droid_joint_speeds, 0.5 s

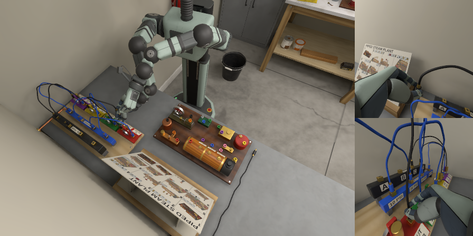R joints 108 -13 30 72 66 16 98, 669 -137 91, 78 9 -62, 12 -99 1, 1, tips 12 29 104, 13 48 106, 6 37 62, -8 34 55. L joints 131 -1 51 69 41 4 44, 692 -40 328, 47 -63 -62, -80 -60 1, 2, tips 12 -30 104, 13 -51 106, 6 -38 53, -8 -37 46. Torso joints 736. Base. Camera 973 415 994, -45 -26 -86, -43 90 -5

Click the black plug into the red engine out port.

[-0.05, -0.01, -0.01, -0.02, 0.00, 0.02, 0.02, 1.00, 0.003, 0.028, -0.009, 0.006, -0.028, -0.011, 0.000, 0.001, -0.005, 0.000, 0.000, -0.006, 0.00, 0.00, 0.00, -0.01, 0.00, 0.00, 0.00, 1.00, 0.000, 0.000, 0.000, 0.000, 0.000, 0.000, 0.000, 0.000, 0.000, 0.000, 0.000, 0.000, 0.000, 0.000, 0.000, 0.000]
